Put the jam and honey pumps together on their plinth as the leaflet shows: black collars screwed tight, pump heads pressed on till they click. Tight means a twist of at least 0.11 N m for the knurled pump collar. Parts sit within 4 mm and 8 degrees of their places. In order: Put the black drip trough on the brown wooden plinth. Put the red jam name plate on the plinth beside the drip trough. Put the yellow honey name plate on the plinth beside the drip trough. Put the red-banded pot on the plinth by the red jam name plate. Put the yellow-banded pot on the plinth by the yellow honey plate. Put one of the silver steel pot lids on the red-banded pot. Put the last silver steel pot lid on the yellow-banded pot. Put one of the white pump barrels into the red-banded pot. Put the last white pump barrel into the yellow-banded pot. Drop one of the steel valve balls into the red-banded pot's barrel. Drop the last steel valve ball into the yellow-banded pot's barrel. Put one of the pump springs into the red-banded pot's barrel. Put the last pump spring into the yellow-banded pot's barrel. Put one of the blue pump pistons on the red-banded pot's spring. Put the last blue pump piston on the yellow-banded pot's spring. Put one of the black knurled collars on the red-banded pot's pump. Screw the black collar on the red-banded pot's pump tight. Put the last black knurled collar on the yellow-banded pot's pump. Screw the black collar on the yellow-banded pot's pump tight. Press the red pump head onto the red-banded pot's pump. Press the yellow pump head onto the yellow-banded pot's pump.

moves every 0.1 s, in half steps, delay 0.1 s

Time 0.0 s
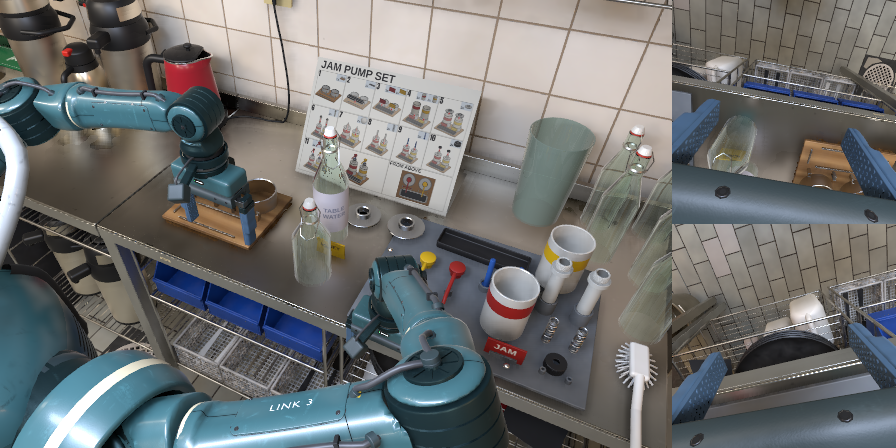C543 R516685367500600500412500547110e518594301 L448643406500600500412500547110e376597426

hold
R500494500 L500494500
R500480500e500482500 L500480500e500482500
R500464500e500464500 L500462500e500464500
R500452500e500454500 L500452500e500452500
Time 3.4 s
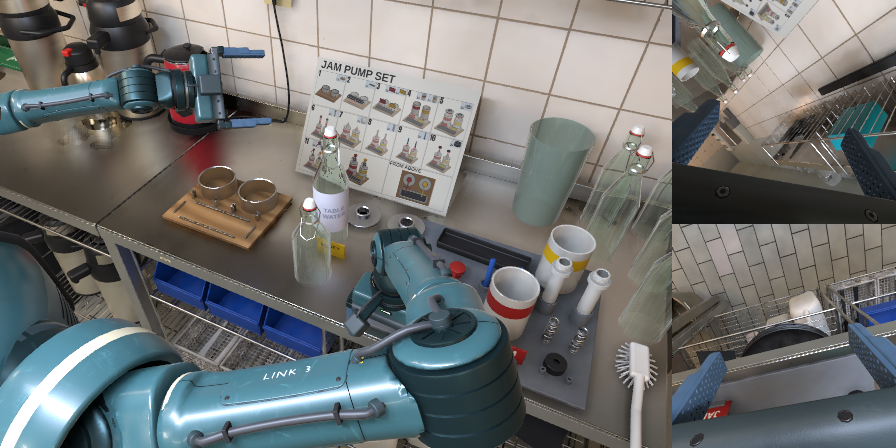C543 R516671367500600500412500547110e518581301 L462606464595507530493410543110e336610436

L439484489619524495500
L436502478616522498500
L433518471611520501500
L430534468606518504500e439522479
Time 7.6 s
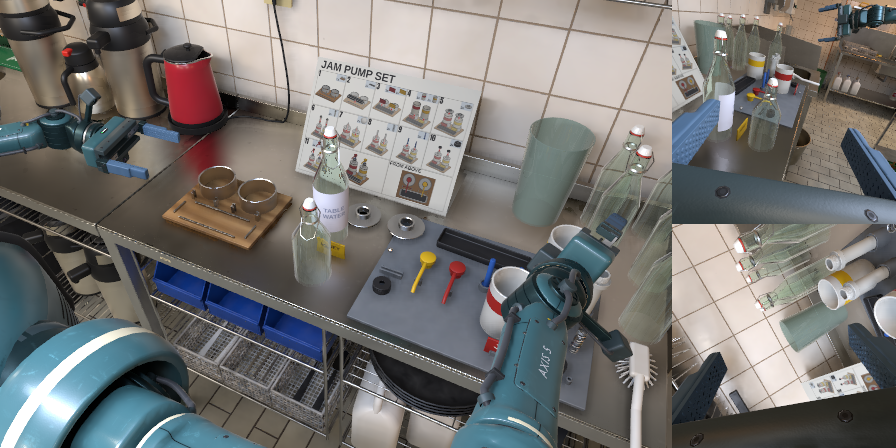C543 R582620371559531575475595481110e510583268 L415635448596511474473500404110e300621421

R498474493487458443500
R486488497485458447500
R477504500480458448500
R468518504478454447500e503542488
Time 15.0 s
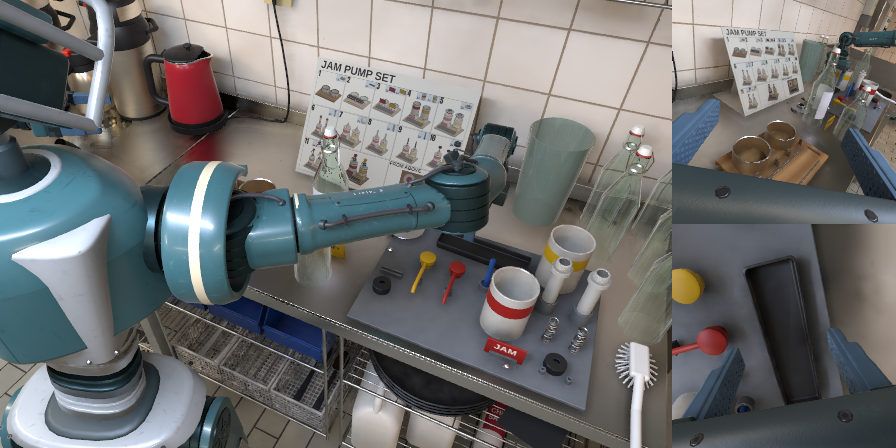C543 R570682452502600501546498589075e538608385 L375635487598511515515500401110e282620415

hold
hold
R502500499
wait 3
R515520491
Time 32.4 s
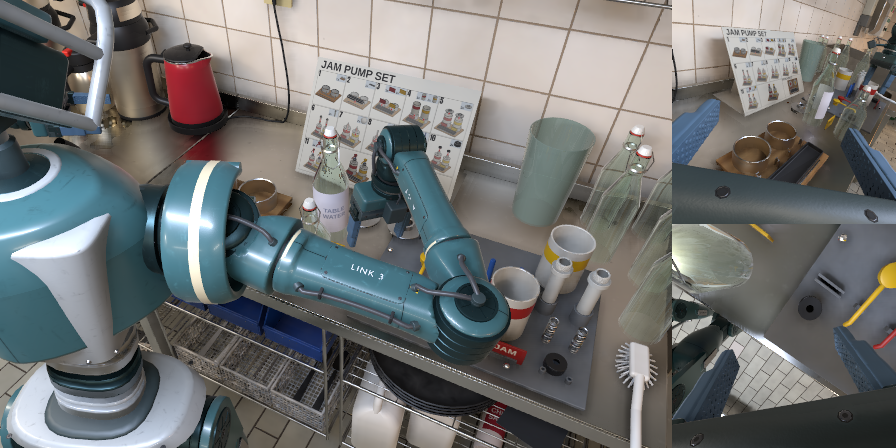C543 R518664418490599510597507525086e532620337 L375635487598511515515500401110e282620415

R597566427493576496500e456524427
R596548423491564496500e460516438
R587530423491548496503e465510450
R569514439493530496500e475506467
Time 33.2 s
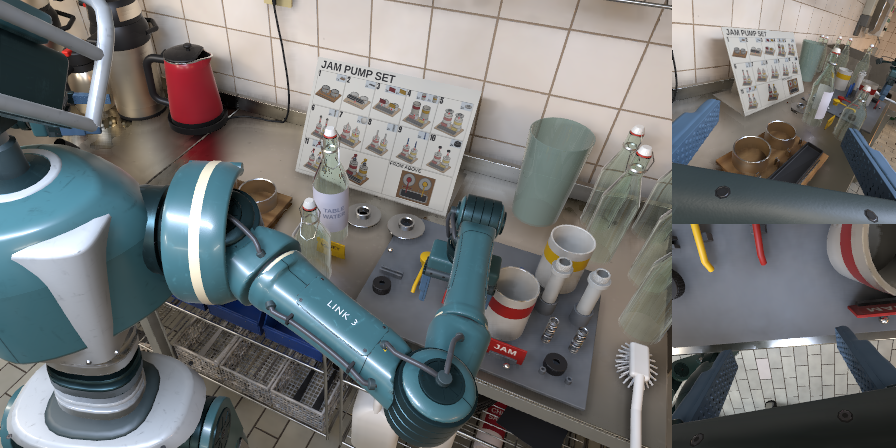C543 R552675391499600504594502466089e521623319 L375635487598511515515500401110e282620415

R595508443495514497500e503496503
R588510462497510497500e515494516
R573512479e517496521
R543508492e514498518
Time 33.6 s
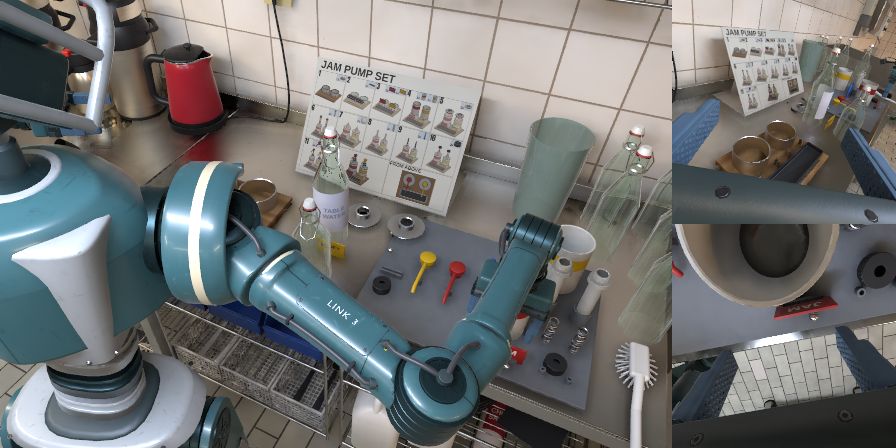C543 R570677382501600501591500458089e523622321 L375635487598511515515500401110e282620415

R515504498498500500500
hold
R500500502
R501504502500500498500
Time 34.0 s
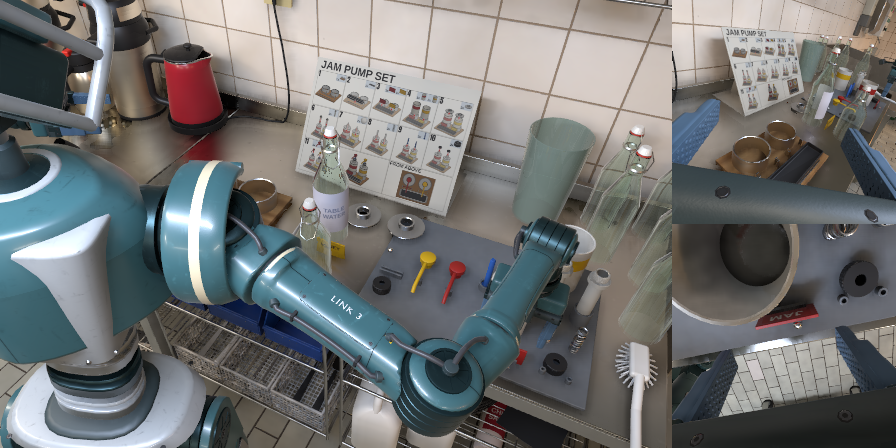C543 R572677382501600500591500458089e523622322 L375635487598511515515500401110e282620415

R505524503
R507544506501502496500
R507550506
R503546503500500498500e502512507
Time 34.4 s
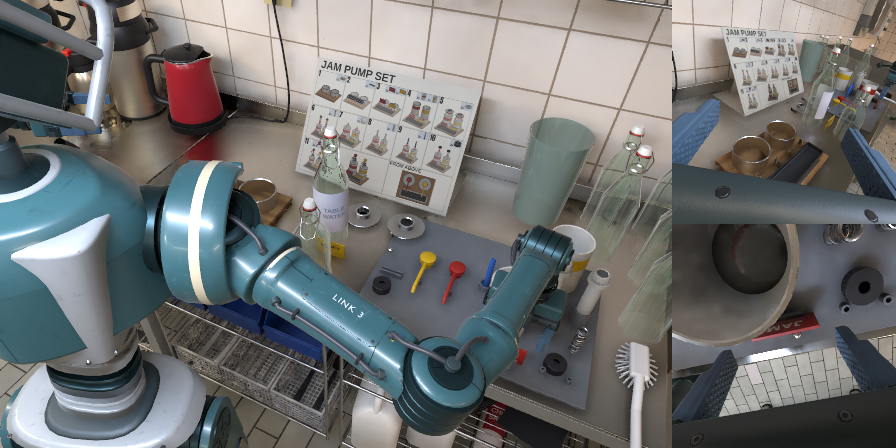C543 R573684383503600501591498458089e524623323 L375635487598511515515500401110e282620415

R501542502e500516506
R500536502
R500522500
hold
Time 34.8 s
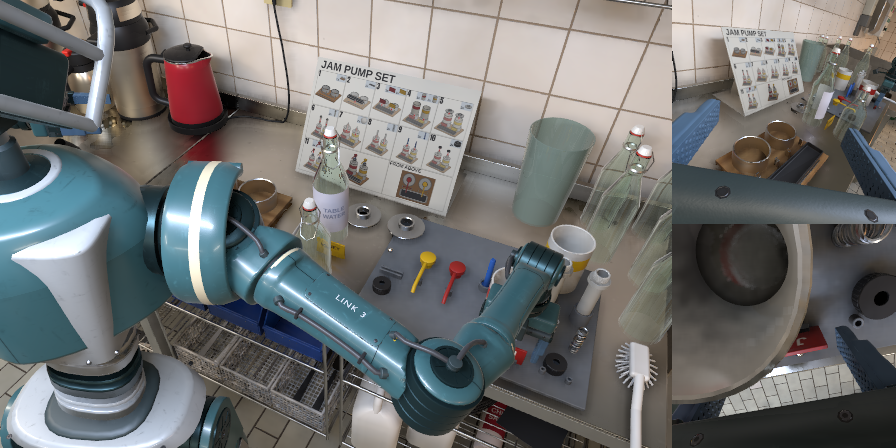C543 R573692384503600501591498458089e524625324 L375635487598511515515500401110e282620415

hold
R500498500500500500460
R500500500500500500460
R500500500500500500460
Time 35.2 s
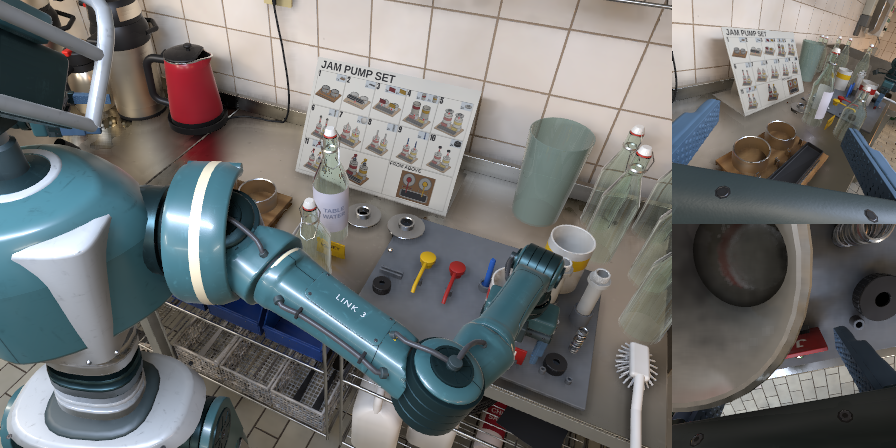C543 R573692383503600501591498458077e524625324 L375635487598511515515500401110e282620415

R500500500500500500460
R500500500500500500460
R500500500500500500490
R500500500500500500490
R500500500500500500490
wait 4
R500470500
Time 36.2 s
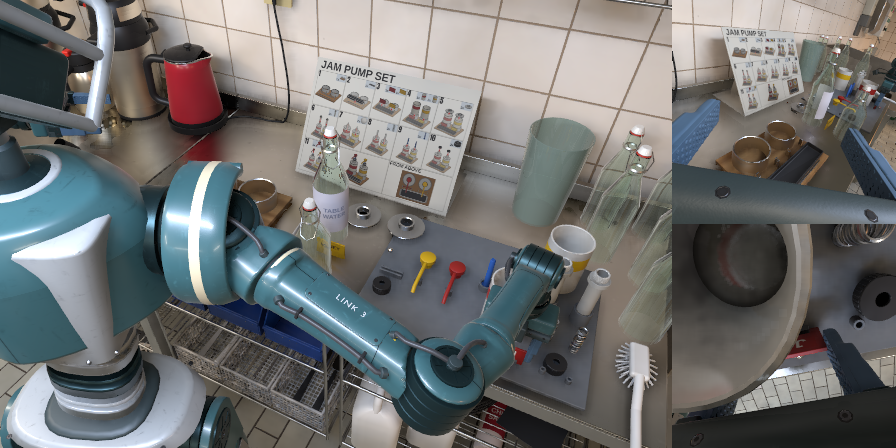C543 R573692383503600501591498458069e524625324 L375635487598511515515500401110e282620415

R495438503500502500500
R476414513502510499500e493488486
R454412528505520497500e488498483
R427426546508530494500e485506484
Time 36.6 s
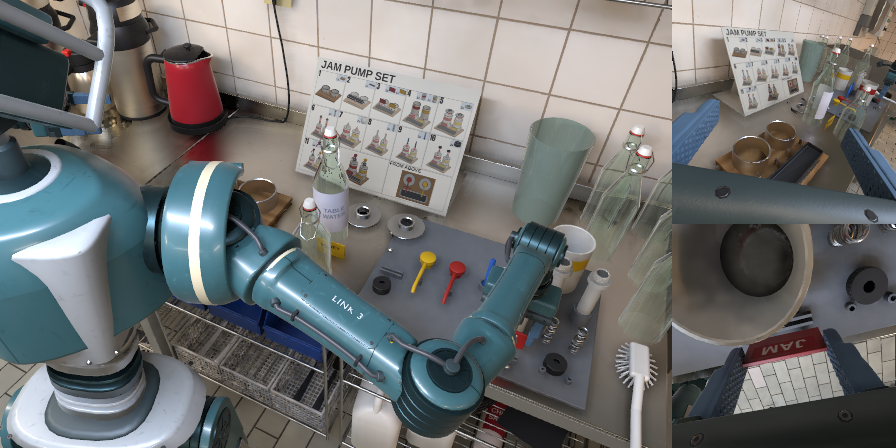C543 R568677386505600503587497452069e522623321 L375635487598511515515500401110e282620415

R406444563508532494500e493508494
R401454580507522498500e511506515
R405458592508506502500e528500538
R416460596507494506500e540488555
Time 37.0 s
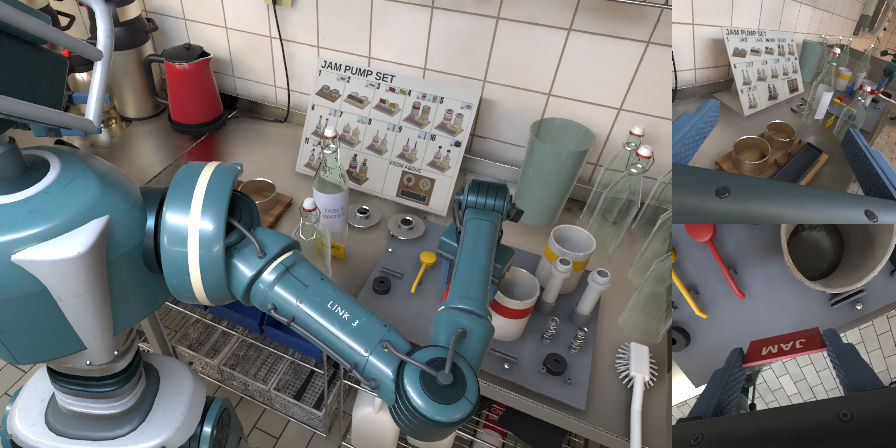C543 R549666401508599508579498439069e524624324 L375635487598511515515500401110e282620415

R428464591506486508500e542482562
R447472571504484507500e534486554
R462478554502486507500e526490546
R456474559502484507500e528484554
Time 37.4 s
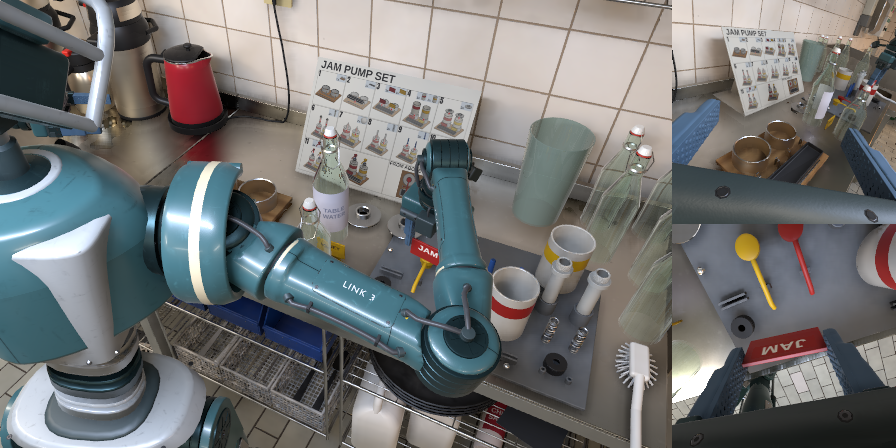C543 R536659416503599512585504447069e531621335 L375635487598511515515500401110e282620415

R440466574502480507500
R421456583500478508500
R409448584500478508500
R400444578500480508500
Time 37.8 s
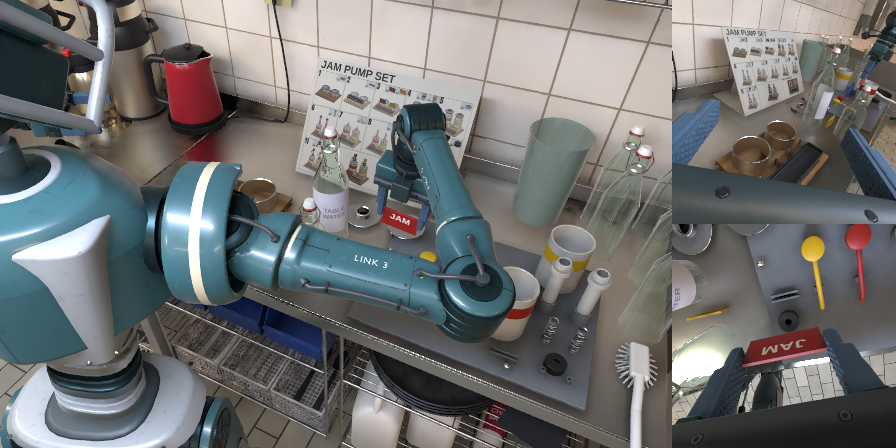C543 R521651432496599512591509460069e538613353 L375635487598511515515500401110e282620415

R399446567499484506500
R411454550499488504500
R427462535499492504500
R440470526500496502500
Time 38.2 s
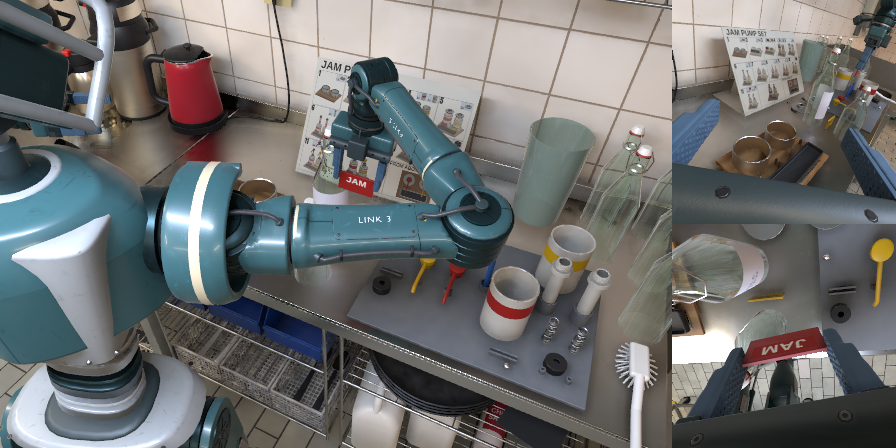C543 R501641443492599510594511469069e540604371 L375635487598511515515500401110e282620415

R440474526498496501500e492464556
R416476532
R395482542496498499500
R384510543493502496500
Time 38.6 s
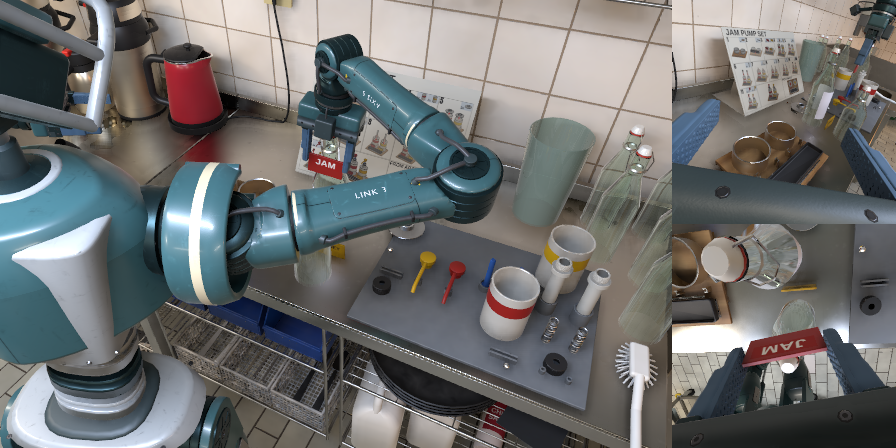C543 R484637449492599508595510470069e536595387 L375635487598511515515500401110e282620415

R392534543493504494500
R420548530497506495500
R448548518499508496500
R464554514499508496500e475500543
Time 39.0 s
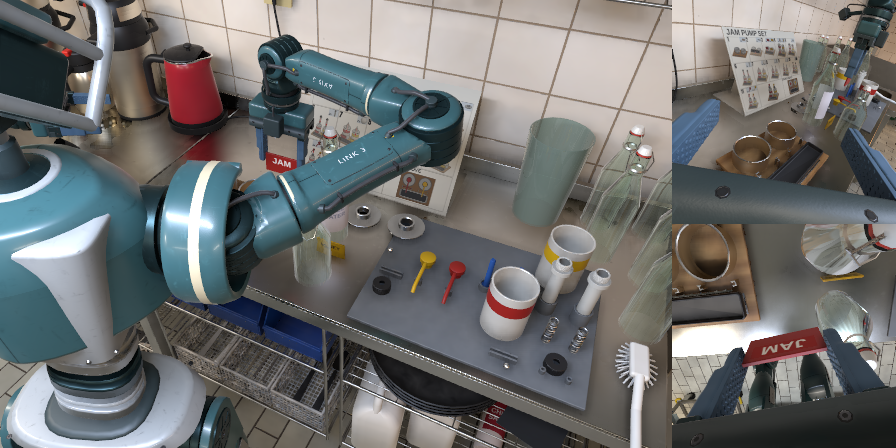C543 R466645456495600505594506467069e528591405 L375635487598511515515500401110e282620415

R464566514497508495500e472504547
R459586515497510495500e466514553
R460600513498510493500
R469606509497506495500
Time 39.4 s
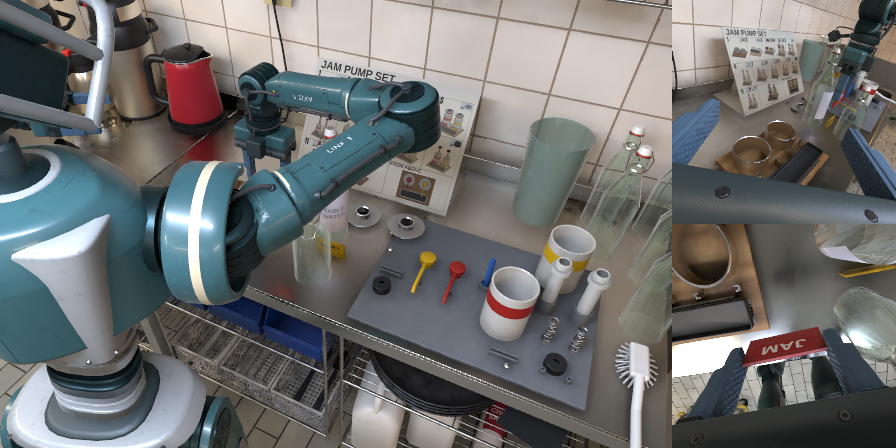C543 R458662458499600502592502461069e521594416 L375635487598511515515500401110e282620415

R478602505499504498500
R489590501500504498500
R496572499
R499542498
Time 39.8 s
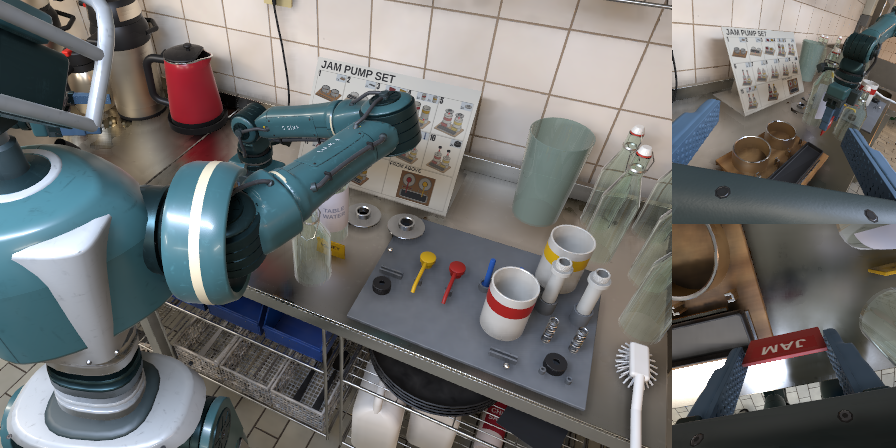C543 R454681459500600501591500459069e517602422 L375635487598511515515500401110e282620415

R500514500
hold
hold
R498518500
R494534500502500500500
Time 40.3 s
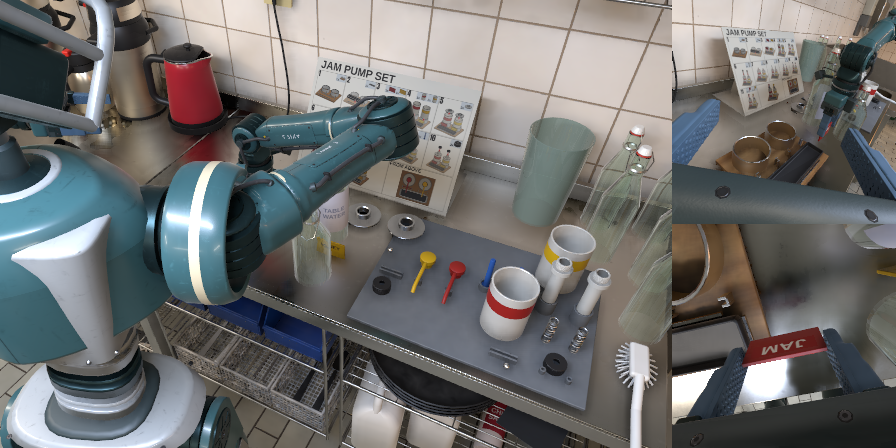C543 R454683459500600502591501459069e517604423 L375635487598511515515500401110e282620415

R491532502504500501500
R490516506
R491506504
R493502504
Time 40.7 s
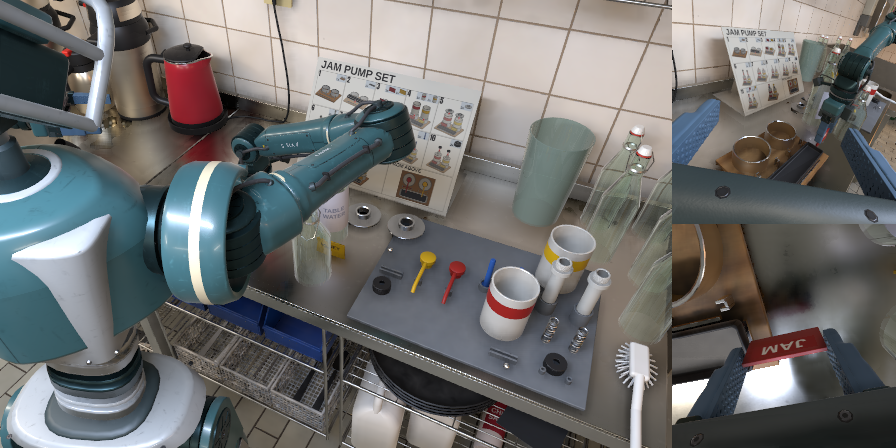C543 R452688459499600503591502459069e516606424 L375635487598511515515500401110e282620415

hold
R498498501
R500488498e498488501
R503476497
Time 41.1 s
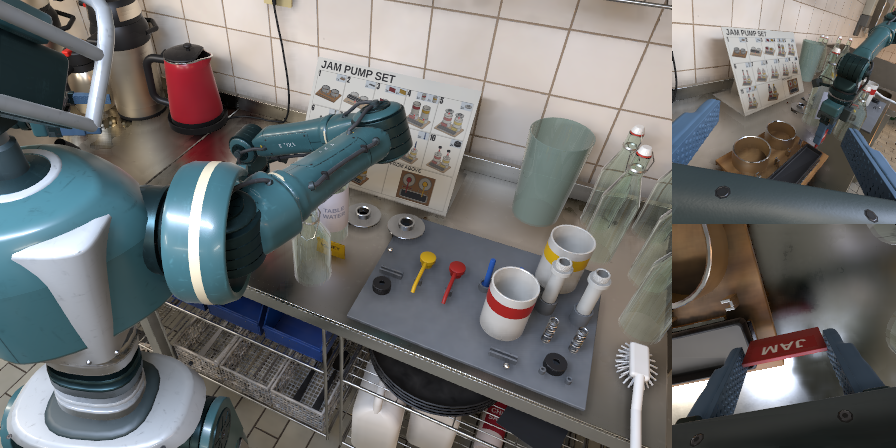C543 R451688460499600503591502459069e515605425 L375635487598511515515500401110e282620415

R504468499
R502470499
R500480500
R498492500
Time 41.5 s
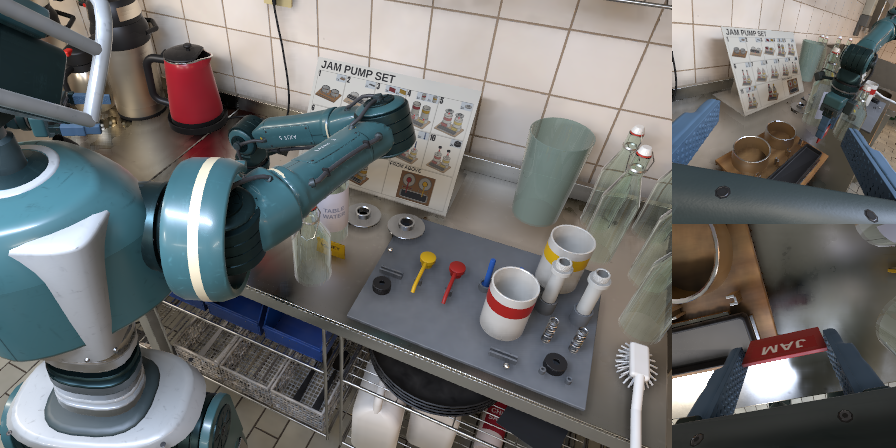C543 R452682459499600504591502459069e516602423 L375635487598511515515500401110e282619415

hold
hold
R479478509500494500500
R460460521502488500500
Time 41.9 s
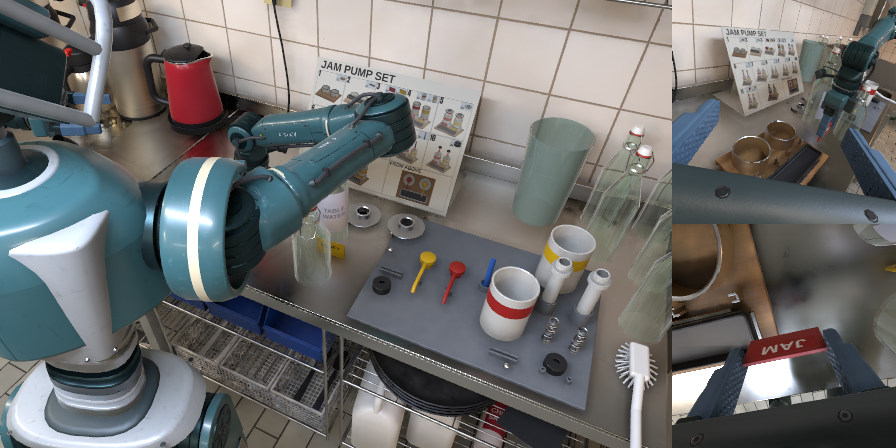C543 R452682459499600503591502459069e515602424 L375635487598511515515500401110e282619415

R452462527504480501500
R456476528503474503500
R452484533499472504500
R446488542495474503500
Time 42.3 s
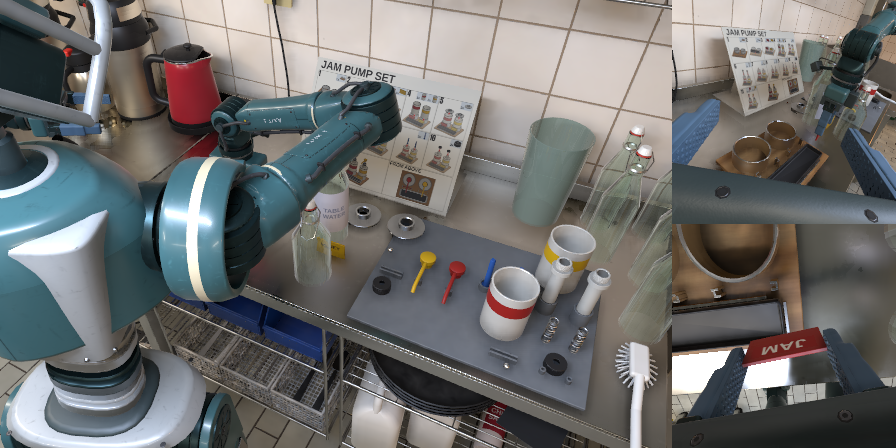C543 R442675465498600505596503474069e508600430 L375635487598511515515500401110e282619415

R446494544494482500500
R450498543494494499500
R454504542495506497500
R454510544497514495500
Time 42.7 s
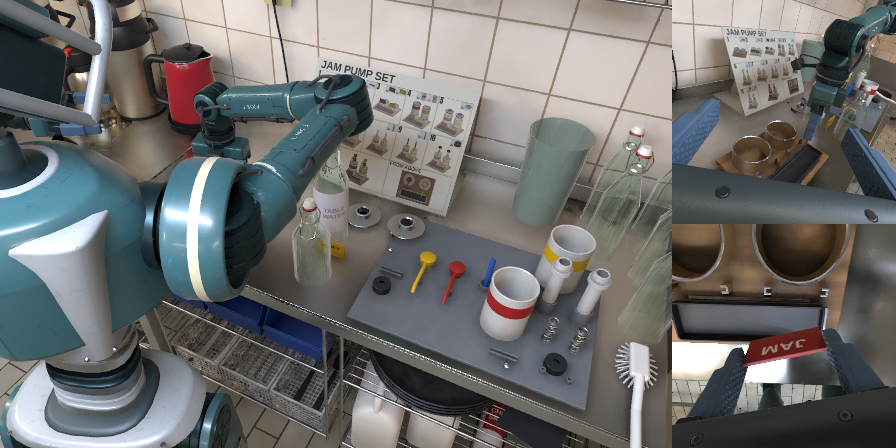C543 R431674474498600500598502483069e495601438 L375635487598511515515500401110e282619415

R451516547501522496500
R450522549503526497500
R458524545504524499500
R464524538504518501500
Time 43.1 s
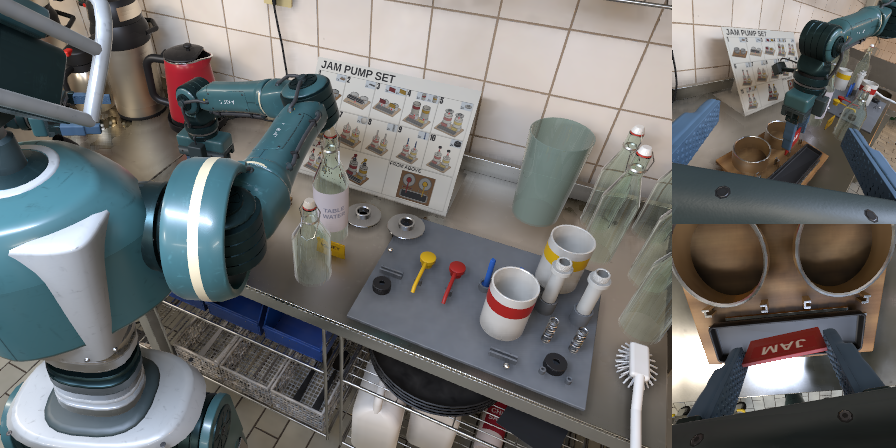C543 R421677483501600499595499468069e481605443 L375635487598511515515500401110e282619415

R466530537504514501500
R466534535504510501500
R478524523
hold
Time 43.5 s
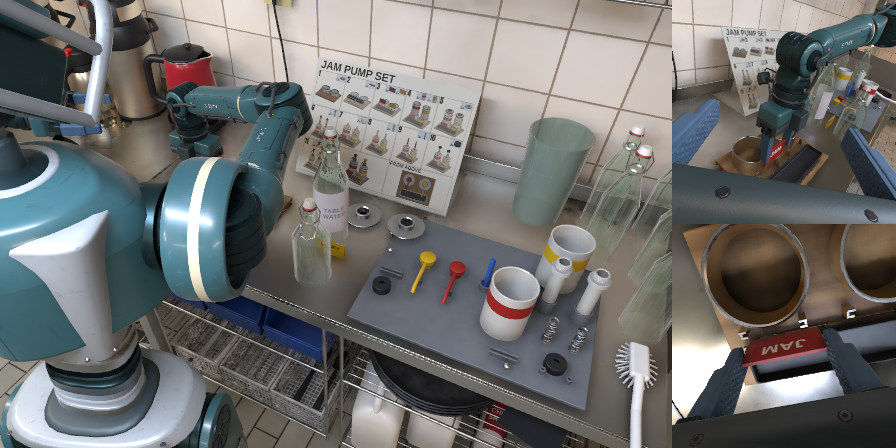C543 R413684491500600501591500459069e471610445 L375635487598511515515500401110e282619415

hold
hold
R497506497
R493512496
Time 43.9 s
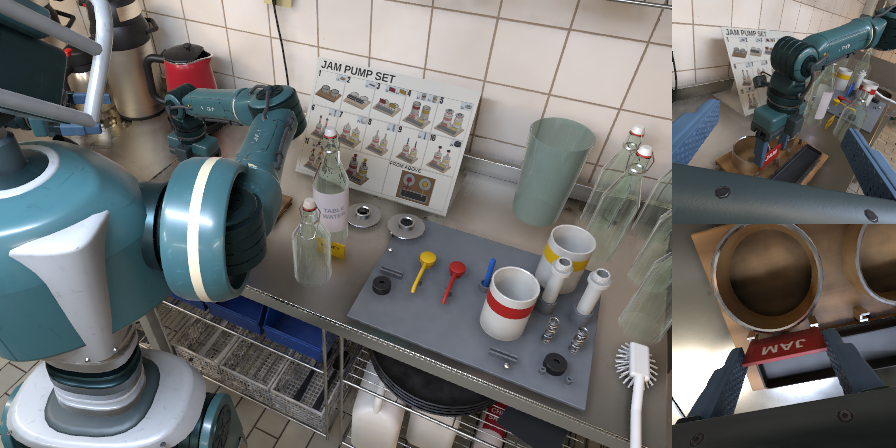C543 R413684491500600502591501459069e471610445 L375635487598511515515500401110e282619415

R493514496
R498510500
R502506500501502502500
R503502503503502505500
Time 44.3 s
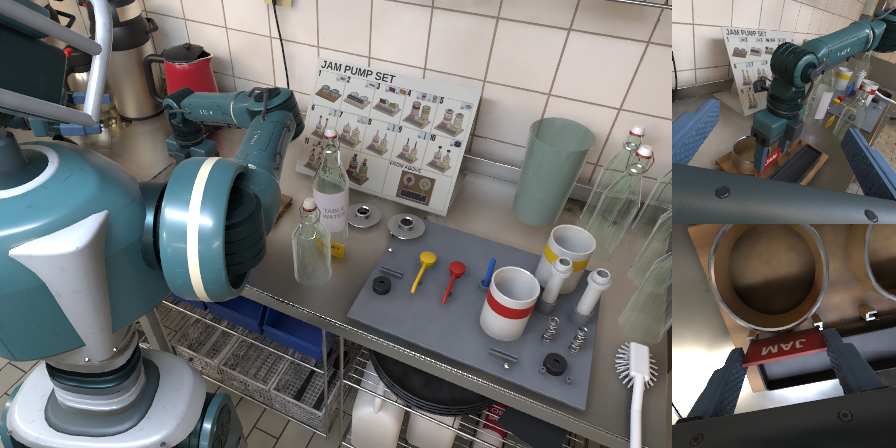C543 R412686491500600502591501459069e471611445 L375635487598511515515500401110e282619415

R504502501504500507500
R504504499504500507500
R504504499503500505500
R504502499
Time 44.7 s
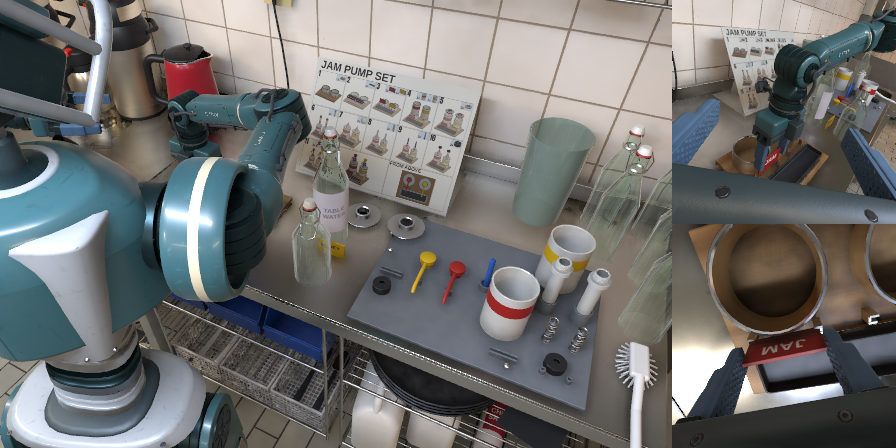C543 R413687491495600505591507459069e475612444 L375635487598511515515500401110e282619415

R502502499
R502504499499500498500
R500508500496500493500
R500512500494500490500
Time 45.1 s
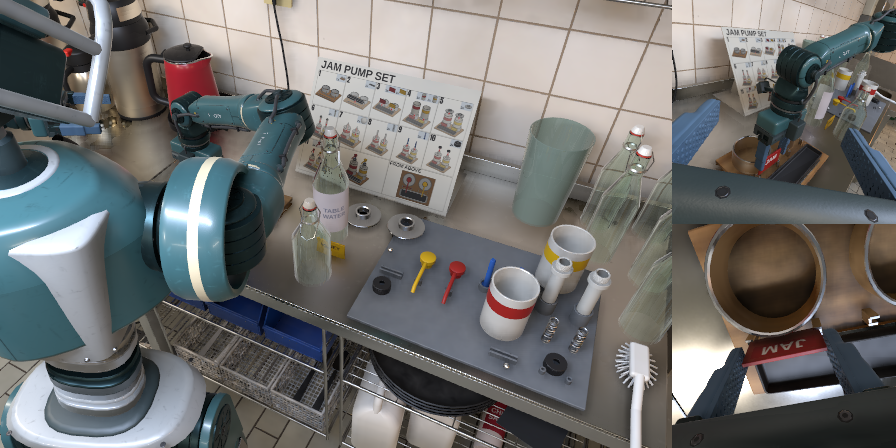C543 R413687491495600504591506459069e473612444 L375635487598511515515500401110e282619415

R500516500496500491500
R500518500
R500518500
R500516500
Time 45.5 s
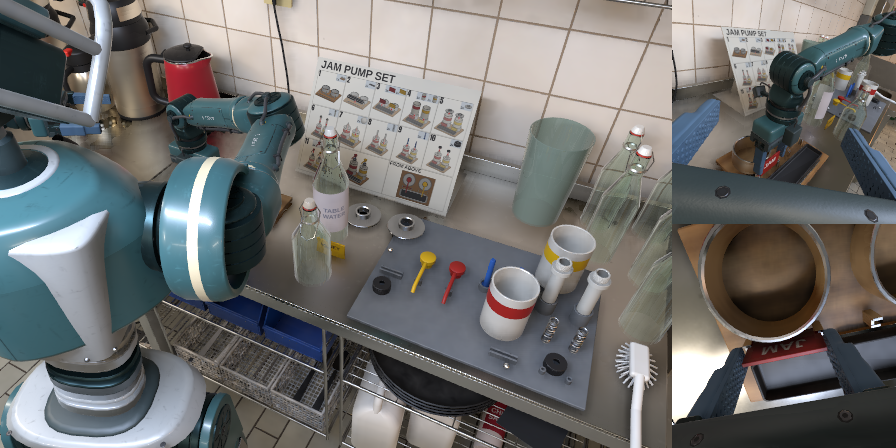C543 R412690491500600502591501459069e470614445 L375635487598511515515500401110e282619415

hold
hold
hold
R500504500500500500512
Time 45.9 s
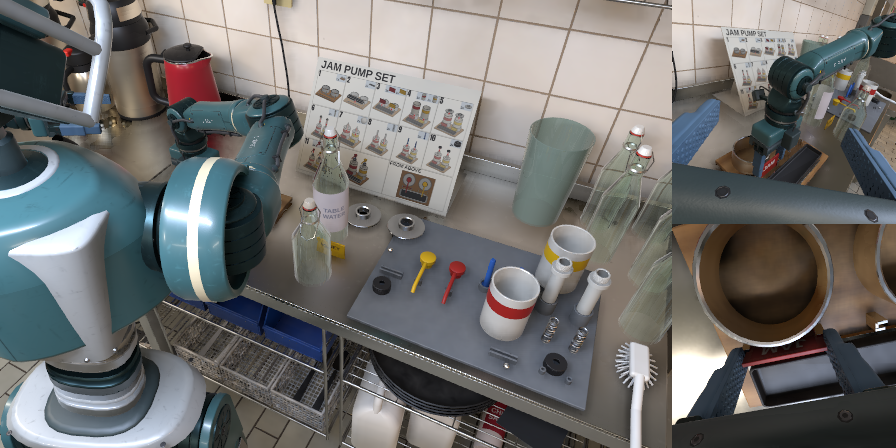C543 R412691491500600502591501459069e470614445 L375635487598511515515500401110e282619415

hold
hold
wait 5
R500502500
hold
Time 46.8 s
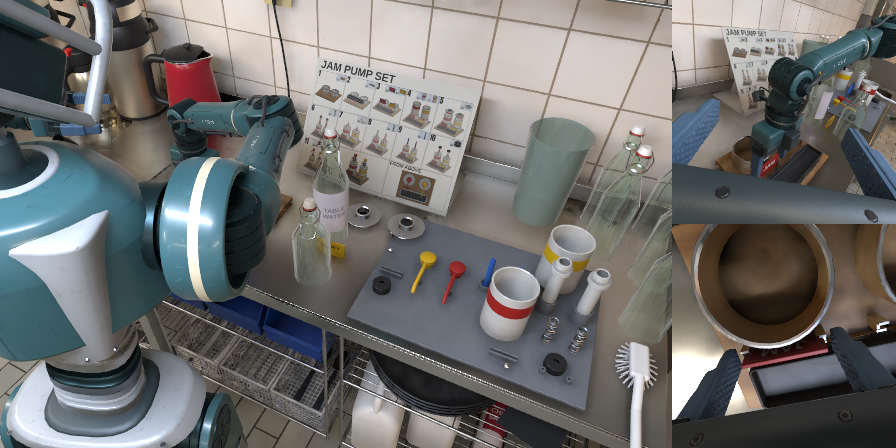C543 R412692491500600502591501459081e470614445 L375635487598511515515500401110e282619415

hold
hold
R498468500
R502432499500496500500
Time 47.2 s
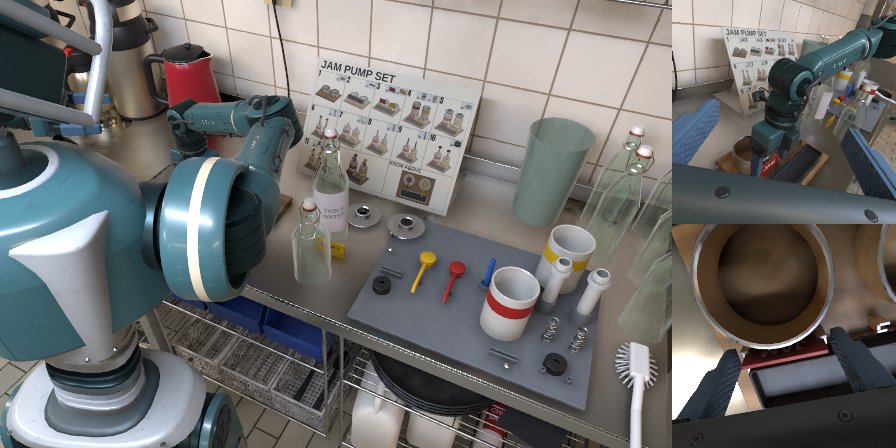C543 R412692491500600502591501459081e470613445 L375635487598511515515500401110e282619415

R522402493506474500500e544434497
R545394485510450500500e573424487
R564390475514428501500
R577394464518414502491
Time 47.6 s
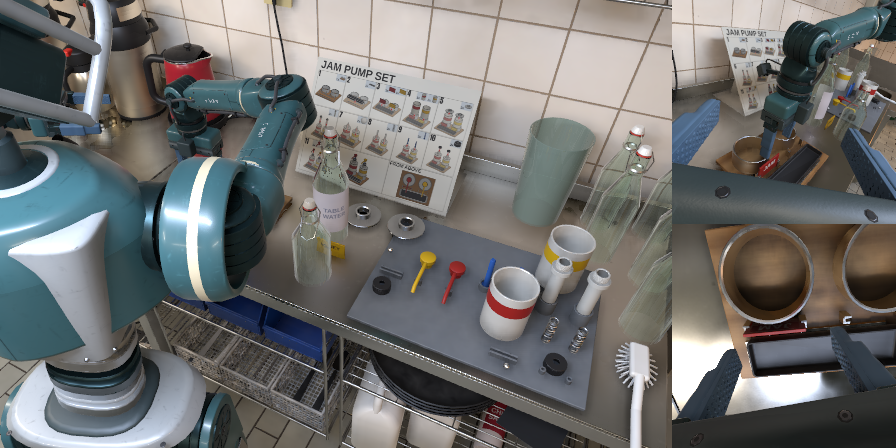C543 R419672489499600508598502481081e484599442 L375635487598510515515500401110e282619415

R583402451519410505500
R583414438519416507486
R576428435516428508500
R565442438514442510495
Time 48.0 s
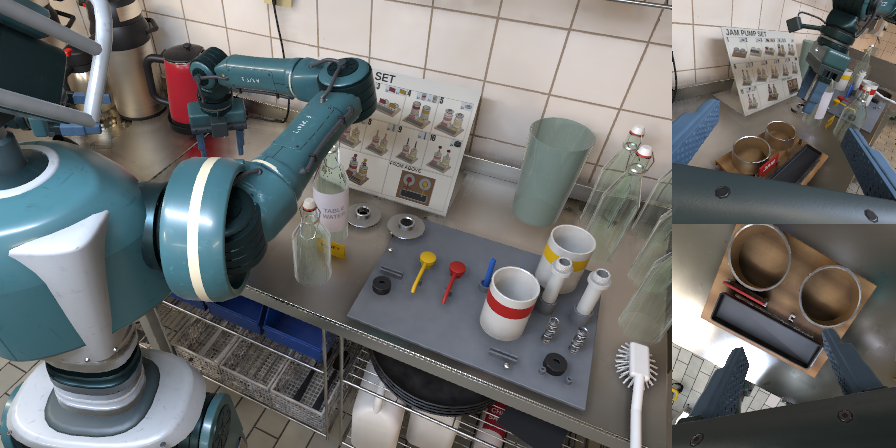C543 R436652478488598519591503542063e511592427 L375635487598510515515500401110e282619415

R550460449508456508500
R542470455507466506488
R557468446508464508500
R581460432511458513487
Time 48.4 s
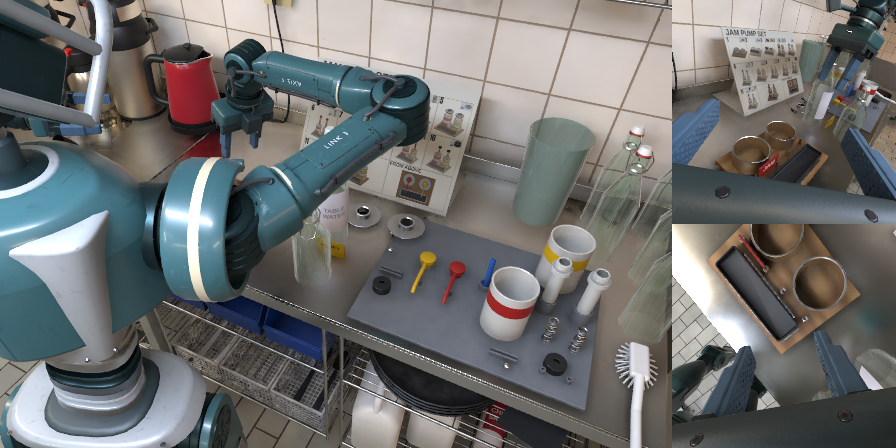C543 R447644467477595520574503568046e525593411 L375635487598510515515500401110e282619415

R601458426512460517500
R608466430514468520493
R598478446510480517500
R583486459509488515496
